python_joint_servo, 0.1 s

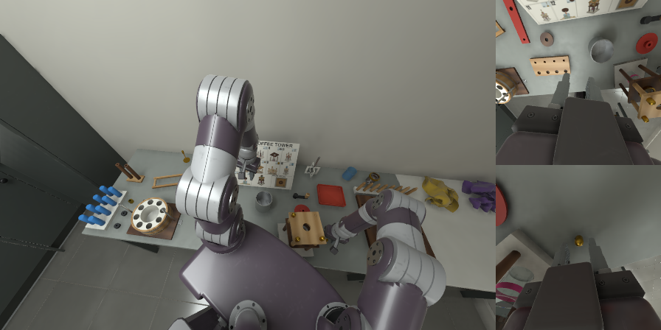R joints -6 71 21 87 6 2 -17, 405 -149 38, -1 0 -100, 30 -96 0, 38. L joints 24 0 40 116 0 24 -9, 312 299 318, 0 0 -100, 25 -97 0, 33. Torso joints 875. Base. Head 39 54. Camera -1 46 960, 45 36 -81, 63 -78 0
right.servo_j([-0.111, 1.232, 0.366, 1.523, 0.107, 0.027, -0.297])
right.gripper.move(0.038)
left.servo_j([0.413, 0.008, 0.697, 2.018, -0.001, 0.411, -0.160])
left.gripper.move(0.033)
torso.move(0.875)
base.move(0.000, 0.000, 0.000)
head.move(0.676, 0.951)

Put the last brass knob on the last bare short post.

right.servo_j([-0.107, 1.275, 0.389, 1.455, 0.132, 0.026, -0.325])
head.move(0.674, 0.952)
